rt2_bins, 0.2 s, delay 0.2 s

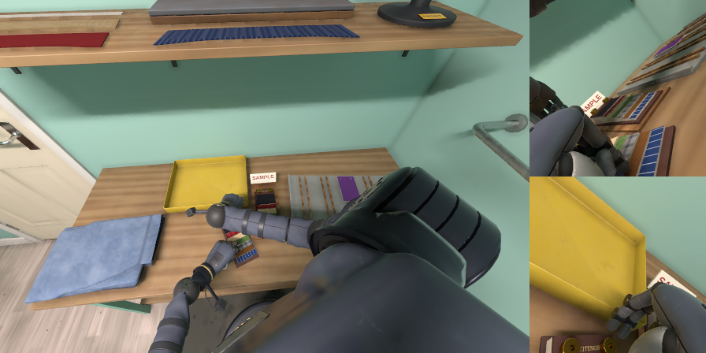R 487 -214 61, 0 -8 -100, 69 -72 6, 27, tips 16 26 125, 24 68 126, 7 68 126, -10 40 66, -21 39 59. L 357 -136 22, 12 -50 -86, -19 84 -51, 0, tips 21 -44 80, 17 -50 125, 6 -44 74, -10 -40 66, -22 -38 60. Base. Head -42 52. Camera 103 -49 796, 46 -41 -79, -67 -74 0

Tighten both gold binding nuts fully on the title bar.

0 128 128 129 128 128 129 183 128 128 128 128 128 128 128 128 128 128 128 128 128 128 128 128 128 128 128 128 128 255 128 128 128 128 128 128 128 128 128 128 128 128 128 128 128 128 128 128 128 128
